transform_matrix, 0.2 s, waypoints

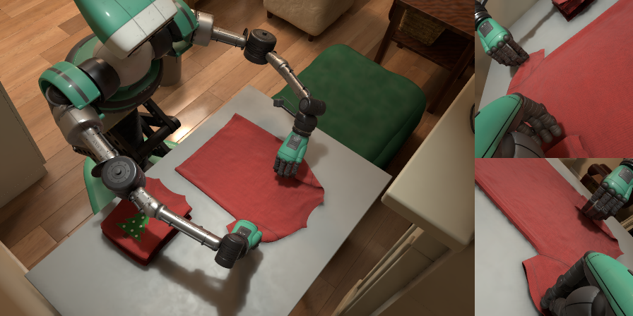R 670 -173 797, 0 1 -100, -19 98 1, 0, tips 14 54 121, 22 48 125, 3 48 126, -13 47 122, -28 49 109. L 625 119 808, 3 -1 -100, -9 100 -1, 28, tips 15 -26 124, 21 -68 125, 4 -68 125, -12 -68 122, -28 -70 109. Base. Camera 912 -602 1952, -30 47 -83, 80 60 5
right matrix: -0.982 -0.187 0.001 0.670 -0.187 0.982 0.014 -0.173 -0.003 0.014 -1.000 0.797; gripper: 0.000; thumb: 0.014 0.054 0.121; index: 0.022 0.048 0.125; middle: 0.003 0.048 0.126; ring: -0.013 0.047 0.122; little: -0.028 0.049 0.109
left matrix: -0.995 -0.090 0.032 0.625 -0.091 0.996 -0.007 0.119 -0.031 -0.009 -0.999 0.808; gripper: 0.028; thumb: 0.015 -0.026 0.124; index: 0.021 -0.068 0.125; middle: 0.004 -0.068 0.125; ring: -0.012 -0.068 0.122; little: -0.028 -0.070 0.109
base: 0.000 0.000 0.000

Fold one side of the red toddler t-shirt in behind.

right matrix: -0.983 -0.186 0.000 0.670 -0.186 0.983 0.013 -0.174 -0.002 0.013 -1.000 0.794; thumb: 0.019 0.078 0.106; index: 0.019 0.029 0.115; middle: 0.005 0.038 0.120; little: -0.027 0.048 0.109
left matrix: -0.995 -0.095 0.026 0.626 -0.095 0.995 -0.005 0.117 -0.025 -0.007 -1.000 0.805; thumb: 0.015 -0.025 0.124; ring: -0.013 -0.068 0.122
